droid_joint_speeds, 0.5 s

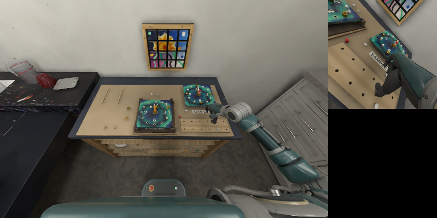R joints 5 58 -17 110 47 -56 16, 494 -291 866, 1 0 -100, 98 22 1, 37, tips 16 10 116, 16 80 113, 6 44 74, -10 40 66, -22 39 59. Torso joints 743. Base. Head 0 54. Camera 125 -5 1455, 59 0 -81, 0 -100 0

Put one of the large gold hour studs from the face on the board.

[0.47, -0.23, -0.35, -0.12, 0.29, -0.15, -0.64, 0.80, 0.002, 0.019, -0.006, 0.000, -0.013, 0.001, 0.000, -0.001, -0.001, 0.000, 0.000, 0.002, 0.000, 0.000, 0.000, 0.000, 0.000, 0.000, 0.000, 0.00, 0.00]
